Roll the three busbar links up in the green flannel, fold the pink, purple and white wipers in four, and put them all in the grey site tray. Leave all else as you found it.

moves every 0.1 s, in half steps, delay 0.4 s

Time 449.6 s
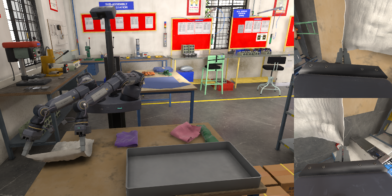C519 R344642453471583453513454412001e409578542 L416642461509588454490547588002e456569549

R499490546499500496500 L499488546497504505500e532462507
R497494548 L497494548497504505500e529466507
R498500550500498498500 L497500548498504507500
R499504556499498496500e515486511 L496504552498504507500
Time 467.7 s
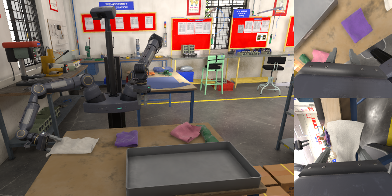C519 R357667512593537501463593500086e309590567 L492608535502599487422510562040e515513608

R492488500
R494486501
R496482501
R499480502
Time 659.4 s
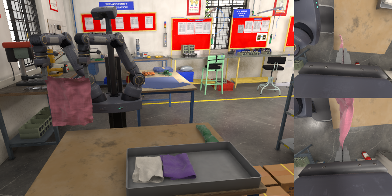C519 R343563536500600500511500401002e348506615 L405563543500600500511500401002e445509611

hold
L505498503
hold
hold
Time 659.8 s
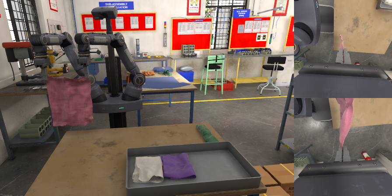C519 R343563536500600500511500401002e348506615 L405563543500600500511500401002e445509611

R503498503
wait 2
R504502499 L504502499
R505506495 L505506495
R505514486 L509514487
R507520480 L514522482
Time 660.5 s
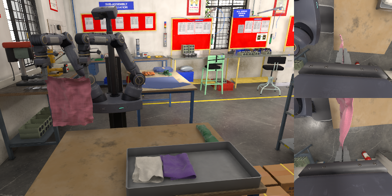C519 R343563537500600500511500401002e348506615 L406563543500600500511500401002e445509611

R509526477 L517528477
R508530475 L518532473
R508534475 L516532473
R508534475 L517534475
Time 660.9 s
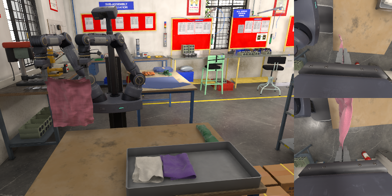C519 R344565534500600500511500401002e347506613 L406565541500600500511500401002e445510610

R507532480 L514532482
R505528486 L512528489
R505524495 L507524494
R504518499 L504520499
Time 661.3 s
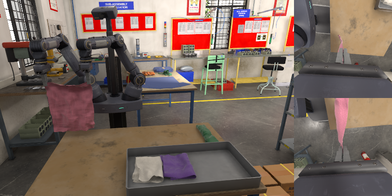C519 R345572529500600500511500401002e343509608 L410572535500600500511500401002e445511606

R502516501 L502516501
R502514501 L503514503
R502516500 L502516500
R502518493 L502520493
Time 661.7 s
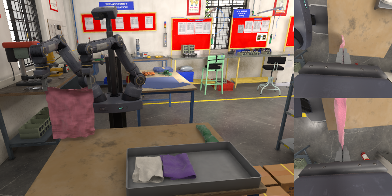C519 R346578526500600500511500401002e341511604 L411578533500600500511500401002e444512604

R504522483 L504522483
R506522472 L506524472
R506526464 L506526464
R507526461 L507528461
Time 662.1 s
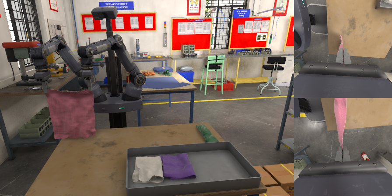C519 R346582525500600500511500401002e340511603 L411582532500600500511500401002e444512604

R508532457498502499500 L506532457498502500500
R507536453496502499500 L507536453496502501500
R506542447494500499500 L508540447494500499500
R509542444492498500500 L509544444492500500500
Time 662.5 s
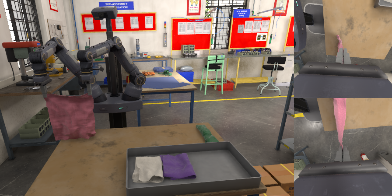C519 R347587519500600500511500401002e337514597 L412587526500600500511500401002e442515599

R510544440490500500500 L509548442492500500500
R509544444490500500500e489538453 L509544444490500500500
R509544444489500498500 L509544442489500498500
R507542445487500499500 L509542444487500499500
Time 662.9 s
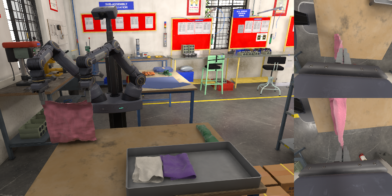C519 R348595508501600498511498401002e334520587 L413595515501600497511497401002e440521590

R507542445485500499500 L507542445485500499500
R509542444484500500500 L509542444485500499500
R509542444483500498500 L509544444485502497500
R507542445483500498500 L510544446483502498500
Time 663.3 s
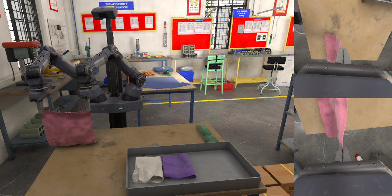C519 R349604497501600492511492401002e332528577 L414604504501600492511492401002e438528582

R508544447485500497500 L508544447483500498500
R508546447485500499500 L508546447485500499500
R508546447485500499500 L508548447485500499500
R508546447485500499500 L508548449485500499500
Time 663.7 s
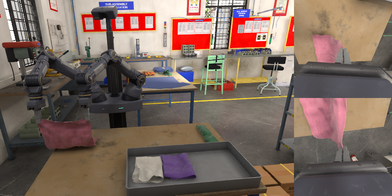C519 R350614484502598481510481402002e332534570 L416614491502598482510481402002e436535576

R509546451485500497500 L507546451485500499500
R509544453485500497500 L507546451485500499500
R506542457485500499500 L508542455487500499500
R505536462488500501500 L507536461487500499500
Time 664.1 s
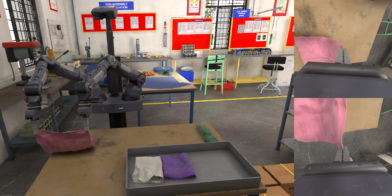C519 R351623474503596473510473404002e333541563 L417623481503596473510473404002e435544570

R506532466490500500500 L506532466487500499500
R507528468489500498500 L505528470489500498500
R504522474491500498500 L505522476492500500500
R502516483494500499500 L504516483494500499500
